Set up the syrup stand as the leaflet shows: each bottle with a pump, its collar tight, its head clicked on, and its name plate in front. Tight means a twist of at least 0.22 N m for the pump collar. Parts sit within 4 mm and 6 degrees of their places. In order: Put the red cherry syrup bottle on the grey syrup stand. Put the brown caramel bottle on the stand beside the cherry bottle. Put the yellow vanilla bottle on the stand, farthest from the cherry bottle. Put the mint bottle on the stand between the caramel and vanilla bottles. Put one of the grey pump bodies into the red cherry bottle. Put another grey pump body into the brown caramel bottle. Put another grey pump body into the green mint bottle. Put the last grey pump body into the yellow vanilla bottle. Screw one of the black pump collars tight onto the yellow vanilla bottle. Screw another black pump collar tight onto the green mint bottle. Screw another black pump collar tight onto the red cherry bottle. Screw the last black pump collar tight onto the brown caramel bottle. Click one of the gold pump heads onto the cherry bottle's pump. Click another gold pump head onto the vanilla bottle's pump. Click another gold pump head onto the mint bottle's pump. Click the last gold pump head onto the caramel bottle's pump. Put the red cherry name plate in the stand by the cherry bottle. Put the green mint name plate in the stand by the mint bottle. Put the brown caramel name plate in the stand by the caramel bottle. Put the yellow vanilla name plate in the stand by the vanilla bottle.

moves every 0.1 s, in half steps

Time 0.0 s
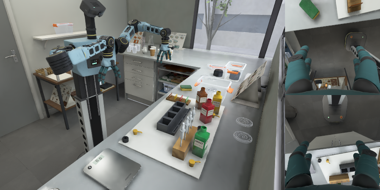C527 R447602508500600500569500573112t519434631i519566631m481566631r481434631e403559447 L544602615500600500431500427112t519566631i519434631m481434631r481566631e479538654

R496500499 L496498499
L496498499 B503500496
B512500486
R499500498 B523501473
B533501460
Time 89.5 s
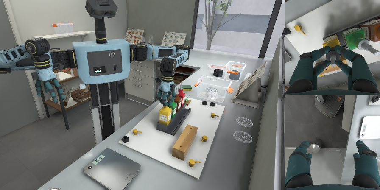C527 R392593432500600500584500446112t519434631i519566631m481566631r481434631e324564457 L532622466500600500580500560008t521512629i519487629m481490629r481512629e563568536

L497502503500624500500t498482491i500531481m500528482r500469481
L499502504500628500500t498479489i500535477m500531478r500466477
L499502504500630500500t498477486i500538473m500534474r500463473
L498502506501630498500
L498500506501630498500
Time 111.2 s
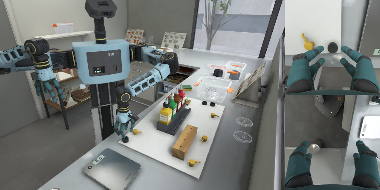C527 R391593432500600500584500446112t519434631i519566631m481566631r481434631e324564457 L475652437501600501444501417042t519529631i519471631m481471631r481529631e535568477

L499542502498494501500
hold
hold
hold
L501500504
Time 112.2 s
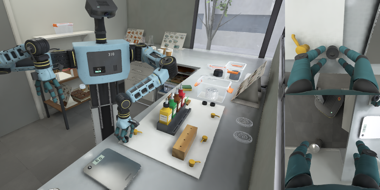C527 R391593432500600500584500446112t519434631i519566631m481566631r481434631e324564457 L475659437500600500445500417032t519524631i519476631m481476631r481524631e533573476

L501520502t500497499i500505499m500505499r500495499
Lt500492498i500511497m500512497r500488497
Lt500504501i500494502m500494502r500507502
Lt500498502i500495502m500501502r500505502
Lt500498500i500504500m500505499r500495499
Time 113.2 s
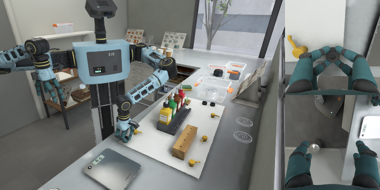C527 R391593432500600500584500446112t519434631i519566631m481566631r481434631e324564457 L475662437500600500445500417010t520513628i519487629m481490628r481512628e533575476

hold
hold
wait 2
L503500503
hold
hold
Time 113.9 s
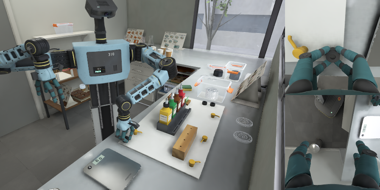C527 R391593432500600500584500446112t519434631i519566631m481566631r481434631e324564457 L475662437500600500445500417010t520513628i519487629m481490628r481512628e533575476

hold
L501478504
L501452504499496502500
L503424505499476502500
L509406507500452500500e522450512
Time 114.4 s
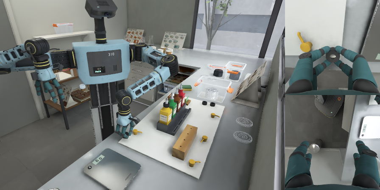C527 R391593432500600500584500446112t519434631i519566631m481566631r481434631e324564457 L476653438499600499452499412010t520513628i519487629m481490628r481512628e535571477

L520392516500422500500e531440523
L539386525500400500500
L561394542502386501500i501536474m501533477r501465475
L579406553502382501500
L596420566502382501500
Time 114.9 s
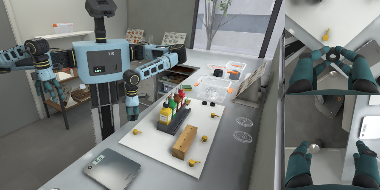C527 R391593432500600500584500446112t519434631i519566631m481566631r481434631e324563457 L487630445499600498528499404010t520513628i519487629m481490628r481512628e546559488

L606430573504382501500
L613434579504384501500e567476633
L615436580504384499500
L615438580504384499500
L613438579504384499500
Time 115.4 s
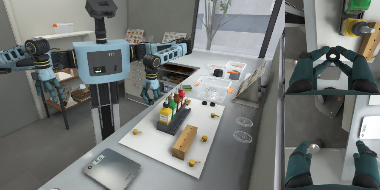C527 R392593432500600500584500446112t519434631i519566631m481566631r481434631e324564457 L512615462499600498593500463010t520513628i519487629m481491628r481511628e561555518

L613438579504384501500t498478489i501537474m501532478r501466476
L613438577502384501500i501537474m501531478r501466476
L613440577502384499500i501537473m501531478r501466476
L608448576504386499500t497477488i501537473m501531478r501466476
L587476562504394499500i501537473m501531478r501466476
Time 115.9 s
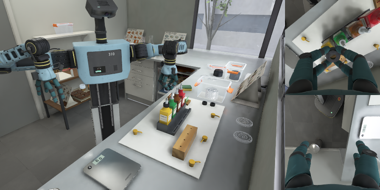C527 R392593432500600500584500446112t519434631i519566631m481566631r481434631e324564457 L537602479499600498588502548011t520514629i519487629m481491628r481511628e561562549

L562506544504406499500i501537473m501531478r501466476
L534532526502430499500i501537473m501531478r501466476
L515542513502454499500i501537473m502531478r501466476
L505534505i501537473m502531478r502466476
Li502537473m502531478r502466476
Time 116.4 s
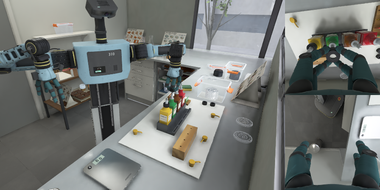C527 R392593432500600500584500446112t519434631i519566631m481566631r481434631e324564457 L543609483500600500560500580011t520514629i519487629m481491628r481511628e559567557

L499504504500498500500i502537473m502531479r502466476
Li502537473m502531479r502466476
Li502537473m502531479r502466476
Li502537473m502531478r502466476
Lt498478488i502537473m502531478r502466476
L498498499i502537473m502531478r502466476
Li502537473m502531478r502466476
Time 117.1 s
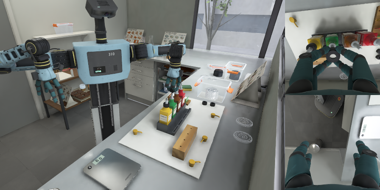C527 R392593432500600500584500446112t519434631i519566631m481566631r481434631e324564457 L543609483500600500560500580011t520514629i519487629m481491628r481511628e559567557

Li502537473m502531479r502466476
L498500501i502537473m502531479r502466476
Li502537473m502531479r502466476
Li502537473m502531479r502466476
Li502537473m502531479r502466476
L499506502i502537473m502531479r502466476
L498520501i502537473m502531479r502466476
L497534503i502537472m502531478r502466476
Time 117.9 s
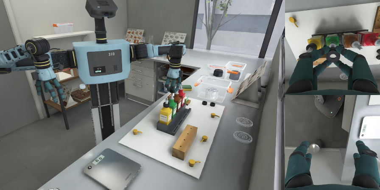C527 R392593432500600500584500446112t519434631i519566631m481566631r481434631e324564457 L543610483500600500560500580011t520514629i519487629m481491628r481511628e559567557

L498544501i502537472m502531479r502466476
L497546503i502537472m502531479r502466476
L499540502498498499500i502537472m503531479r502466476
L499532502i502537472m503530479r502466476
L499526502i502537472m503530479r503466476
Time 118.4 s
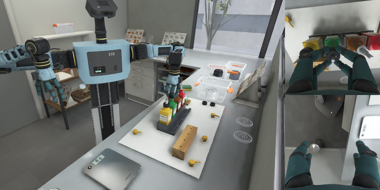C527 R392593432500600500584500446112t519434631i519566631m481566631r481434631e324564457 L543620483500600500559500580011t520514629i519487629m481491628r481511628e559568558

L499518502t497478489i502537472m503530479r503466476
L499510502i502537472m503530479r503466476
Li503537472m503530479r503466476
Li503537472m503530479r503466476
Li503537472m503530479r503466476
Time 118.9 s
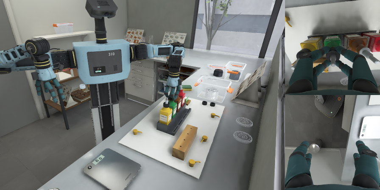C527 R392593432500600500584500446112t519434631i519566631m481566631r481434631e324564457 L543622483500600499559501581011t520514629i519487629m481491628r481511628e558568558

Li503537472m503530479r503466476
L497500503500524500500i503537472m503530479r503466476
L497500503501568498500i503537472m503530479r503466476
L497500503501606498500i503537472m503530479r503466476
L497500503501624498500i503537472m503530479r503466476
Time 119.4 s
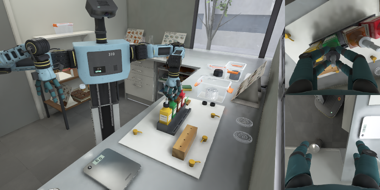C527 R392593432500600500584500446112t519434631i519566631m481566631r481434631e324564457 L542622483500600500588500548011t520514629i519487629m481491628r481511628e559568558

L497500503500628500500i503537472m503530479r503466476
L499500504500630500500i503537472m503530479r503466476
L499502504500630500500i503537471m503530479r503466475
L499502504501630498500i503537471m503530479r503466475
L499502504501630498500i503537472m503530480r503466476
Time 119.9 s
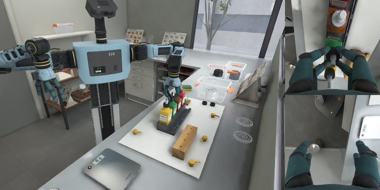C527 R392593432500600500584500446112t519434631i519566631m481566631r481434631e324564457 L542623483500600500592500460011t520514629i519487629m481491628r481511628e558568558

L499504504500630500500i503537472m503530479r503466476
L499502504500630500500i503537472m503530480r503466476
L501502504500630500500i503537472m503530480r503466476
L501502504498630499500i503537472m503530480r503466476
L501502504500630500500i503537472m503530480r503466476
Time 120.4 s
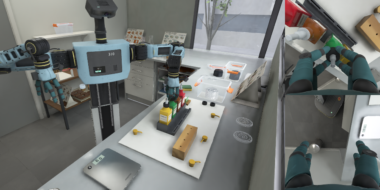C527 R392593432500600500584500446112t519434631i519566631m481566631r481434631e324564457 L542623483500600500505500400011t520514629i519487629m481491628r481511628e558567558

L501500502500630500500i503537471m504530479r503466475
L501500502500630500500i503537471m504530479r503466475
L501502502500630500500i503537471m504530479r503466475
L501502502500630500500i503537472m504530480r503466476
L501500502500630500500i503537472m504530480r503466476
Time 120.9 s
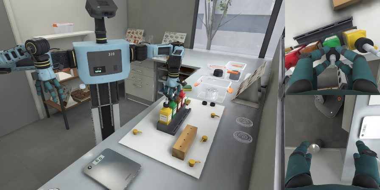C527 R392593432500600500584500446112t519434631i519566631m481566631r481434631e324564457 L542623483500600500424500435011t520514629i519487629m481491628r481511628e558567558

L502502501500630500500i503537472m504530480r503466476
L500502500500630500500i503537471m504530479r504466475
L500502500500632500500i503537471m504530479r504466475
L500500500500632500500i503537471m504530479r504466475
L500500500500630500500i503537472m504530480r504466476
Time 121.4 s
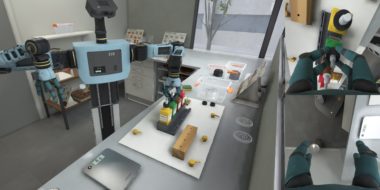C527 R392593432500600500584500446112t519434631i519566631m481566631r481434631e324564457 L543623483500600499408500540011t520514629i519487629m481491628r481511628e558567558

L499502502500630500500i503537472m504530480r504466476
L498502501500630500500i503537471m504530479r504466475
L498500501501630498500i504537471m504530479r504466475
L498500501501630498500i504537471m504530479r504466475
L498500501501604498500t499488495i502521488m502516491r502481490
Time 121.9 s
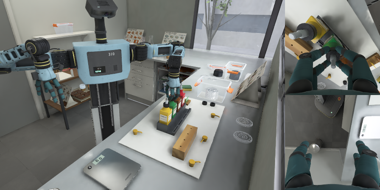C527 R392593432500600500584500446112t519434631i519566631m481566631r481434631e324564457 L543623483500600499475501597011t520514629i519487629m481491628r481511628e558566558

Lt499500500i500500501m500500501r500501500
L499500502500518500500t500502500i500498500m500498500r500502500
L499502504500498500500t500504500i500497500m500497500r500503500
L499502504500492500500t499511500i500490500m500486500r500511500
L499502504500492500500t499515501i500486501m500482501r500516501
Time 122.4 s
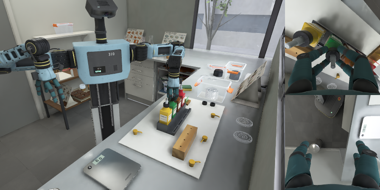C527 R392593432500600500584500446112t519434631i519566631m481566631r481434631e324564457 L543623483500600499497501600025t520522629i519480629m481483629r481518629e558566558

L497500503500468500500t499514502i500484502m500480502r500518502
L497496503500426500500t499505501i500492501m500489501r500509501
L499492502500390500500t499500501i500498501m500497501r500502501
L499492502500374500500
L499494502500370500500
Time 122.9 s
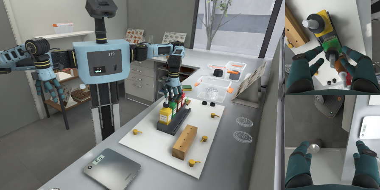C527 R392593432500600500584500446112t519434631i519566631m481566631r481434631e324564457 L543622483500600500436500576043t518530631i519471631m481470631r481529631e558566558

L499496502499368502500
L499498502499366502500m500501500
L499498502500366500500
L498500501500368500500
L498500501500368500500
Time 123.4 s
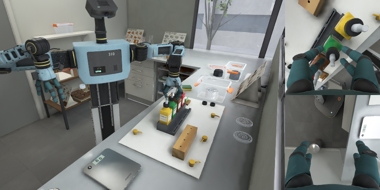C527 R392593432500600500584500446112t519434631i519566631m481566631r481434631e324564457 L543622483500600500401500484042t518529631i519471631m481471631r481529631e558566558

L498500501498368499500
L499498502500366500500
L499498502500366500500
L499498502500368500500
L499500502500368500500
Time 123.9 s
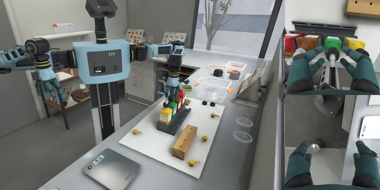C527 R392593432500600500584500446112t519434631i519566631m481566631r481434631e324564457 L543622483500600500464500407042t518529631i519471631m481471631r481529631e558565558

L499500502500368500500
L499500504500366500500
L497498503500368500500
L498498501500368500500t500495500i500505500m500505500r500495500
L499500502500368500500
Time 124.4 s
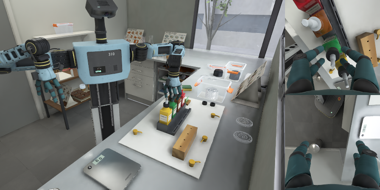C527 R392593432500600500584500446112t519434631i519566631m481566631r481434631e324564457 L542622483500600500561500421038t518527631i519473631m481473631r481527631e558565558

L499500502500366500500t500499500i500501500m500501500r500499500
L499500502499366502500t500493499i500511498m500511498r500490498
L499498502499368502500t500499500i500501500m500501500r500499500
L499498502499368502500t500494499i500510498m500509498r500491498
L499500502500368500500t500502501i500497501m500497501r500503501
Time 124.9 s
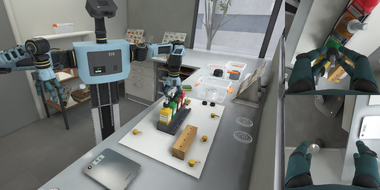C527 R392593432500600500584500446112t519434631i519566631m481566631r481434631e324564457 L543622483500600499599500513025t518522630i519480630m481480630r481520630e558565558

L498500501500366500500
L498500501500392500500
L499498502500436500500
L499498502
hold
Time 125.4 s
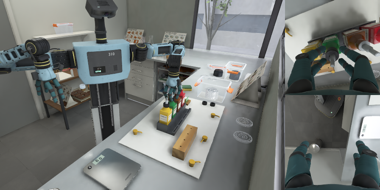C527 R392593432500600500584500446112t519434631i519566631m481566631r481434631e324564457 L543622483500600500575500566031t518524632i519476631m481476631r481524631e558565558

hold
hold
L499502502500502500500t500487500i500512500m500512500r500488500
L499502502500504500500
L499504502500504500500t500491500i500509500m500509500r500491500
L499504502500506500500t500492496i500514495m500514495r500487495
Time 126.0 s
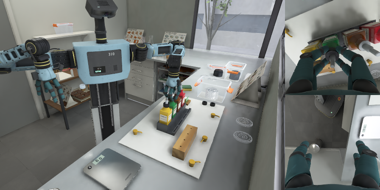C527 R392593432500600500584500446112t519434631i519566631m481566631r481434631e324564457 L543622483500600500576500565015t518515632i519484632m481483632r481516632e558565558

L499504502500506500500t500482490i500529484m500528484r500473485
L499506502500514500500t500477486i500534478m500534478r500467479
L499504502500550500500t500482491i500528484m500528484r500473485
L499502504500592500500
L499502504500620500500t499480489i500533479m500532480r500468480
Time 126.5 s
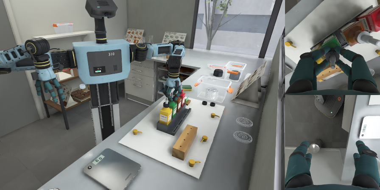C527 R392593432500600500584500446112t519434631i519566631m481566631r481434631e324564457 L542623483500600500595500532008t520512629i519487630m481487630r481513630e558565558

L499502504500630500500t499477486i500537474m500536475r500464475
L499502502500634500500t499475485i500538472m500538473r500462473
L499502502500634500500
L499502502501634498500m500537473
L501502504501634498500t498477486
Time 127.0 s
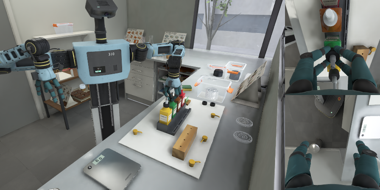C527 R392593432500600500584500446112t519434631i519566631m481566631r481434631e324564457 L542623483500600500576500435006t520510628i519488630m481489629r481513630e558565558

L501502502501634498500
L501500502500632500500
L501500502498632499500
L501502502498634499500
L499502502499634498500
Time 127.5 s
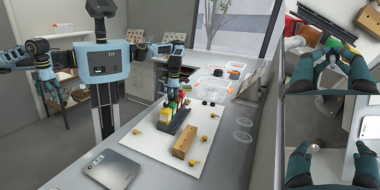C527 R392593432500600500584500446112t519434631i519566631m481566631r481434631e324564457 L542624483500600500493500400006t520510628i519488630m481489629r481513630e558564558

L499502502501634498500
L499502502501634498500
L499502502500632500500
L499502502498632499500
L499502502498634499500e499504502
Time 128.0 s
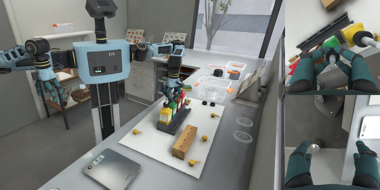C527 R392593432500600500584500446112t519434631i519566631m481566631r481434631e324564457 L543624483500600500407500464006t520510628i519488630m481489629r481513630e559564558

L499502502498634499500
L499502502500634500500
L499502502500634500500
L498502501500634500500
L497502503500632500500
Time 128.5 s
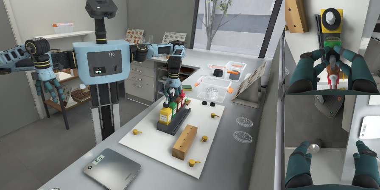C527 R392593432500600500584500446112t519434631i519566631m481566631r481434631e324564456 L543624483500600500422500563006t520510628i519488630m481489629r481513630e559565558

L499502504500632500500
L499502504500634500500
L499502504500626500500i500537473m500536474r500463473
L497502503500584500500t499486492i500527483m500526484r500473483
Lt498504500i500504497m500503497r500496497
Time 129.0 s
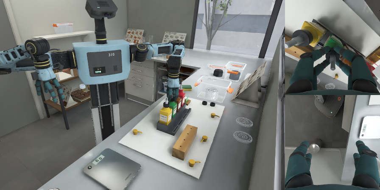C527 R392593432500600500584500446112t519434631i519566631m481566631r481434631e324564456 L543624483501600499497501600007t521511628i519487630m481488629r481513630e558564558

L499502504499506502500t498517502i500486501m500485501r500514501
L499502504499494502500t498519503i500483502m500482502r500517502
L499500504500490500500t499519503i500481502m500481502r500518502
L499498502500484500500t500507501i500489501m500489501r500510501
L498498499500448500500t500501500i500497500m500497500r500503500
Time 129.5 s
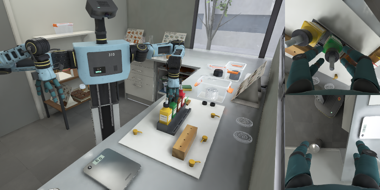C527 R392593432500600500584500446112t519434631i519566631m481566631r481434631e324564456 L543624483500600499490501600046t519531631i519469631m481469631r481531631e558564558

L498500499500408500500t500498500r500499500
L499500502500380500500t500498500i500502500
L499500504500370500500
L499498504499366502500m500501500
L499498502499366502500
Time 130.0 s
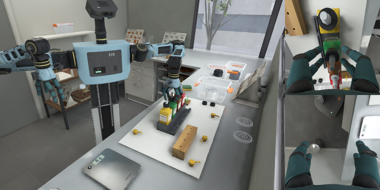C527 R392593432500600500584500446112t519434631i519566631m481566631r481434631e324564456 L542624483500600500414500551042t519529631i519471631m481470631r481529631e558564558

L499500502500366500500
Re500498500 L499500502500368500500e500508500
L498500501500368500500
L498498501500368500500
L499500502500366500500
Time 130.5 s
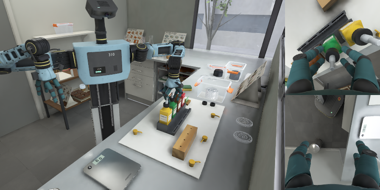C527 R392593432500600500584500446112t519434631i519566631m481566631r481434631e324564457 L542624483500600500412500453042t519529631i519471631m481471631r481529631e558565558

L499498502500366500500
L499498502500366500500
L499500502500368500500t500495500i500505500m500505500r500495500
L499500502500368500500
L499500502500368500500t500498500i500501500m500502500r500498500
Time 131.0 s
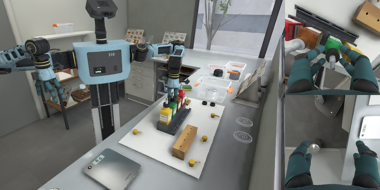C527 R392593432500600500584500446112t519434631i519566631m481566631r481434631e324564457 L543624483500600500486500401036t519526631i519474631m481474631r481527631e558565558

L498498501500366500500t500494498i500509498m500509498r500491498
L498498501500366500500t500499500i500501500m500502500r500498500
L498500501500368500500i500501500m500501500r500499500
L499500502500368500500
L499500502500368500500
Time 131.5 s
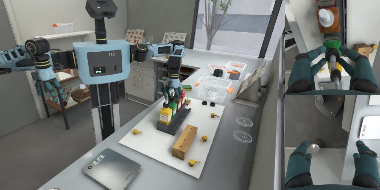C527 R392593432500600500584500446112t519434631i519566631m481566631r481434631e324564457 L543624483500600500584500446031t519524631i519476631m481477631r481523631e558565558

L499498502500374500500
L499498502500412500500
hold
hold
hold
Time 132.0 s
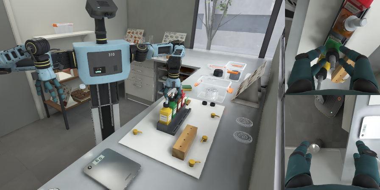C527 R392593432500600500584500446112t519434631i519566631m481566631r481434631e324564457 L543624483500600500600500492031t519524631i519476631m481476631r481524631e558564558

hold
Lt500493500i500506500m500505500r500494500
L499500504500504500500t500487500i500512500m500511500r500488500
L499500504500506500500i500512500m500511500r500488500
L498500501500506500500t500494499i500505500m500506500r500495500
L498498501500506500500t500495498i500507498m500507498r500493498
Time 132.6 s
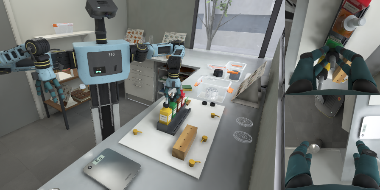C527 R392593432500600500584500446112t519434631i519566631m481566631r481434631e324564457 L543624483500600500599500489014t519514632i519484632m481483632r481516632e558564558

L499500502500512500500t500485493i500521490m500521490r500478489
L499500502500540500500t500483492i500524488m500524488r500474487
L499498502500574500500t499485493m500522489r500476488
L498498501500596500500t499487494i500521489r500478489
L498498501500606500500t499485493i500525487m500524488r500475487
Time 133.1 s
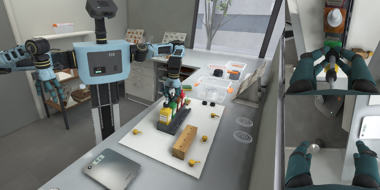C527 R392593432500600500584500446112t519434631i519566631m481566631r481434631e324564457 L543624483500600500584500446009t519511630i519486631m481486630r481514631e558564558

L498498501500606500500t499483491i500528484m500527485r500472484
L499498504498608499500t499481489i500530481m500530482r500469481
L499498504498608499500t499481490
L497498503501608498500t499481490i500531481m500531482r500468480
L498498501501608498500t499480489i500532479m500533480r500466478
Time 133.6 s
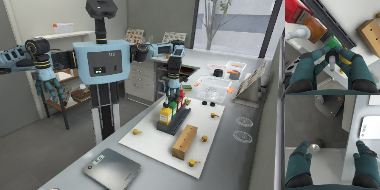C527 R392593432500600500584500446112t519434631i519566631m481566631r481434631e324564457 L542625483500600500516500401007t520510629i519487630m481486630r481513630e558564558

L498498501500604500500i500533479
L499498502500590500500
L499498502498576499500
L499498502498564499500
L499496502500560500500
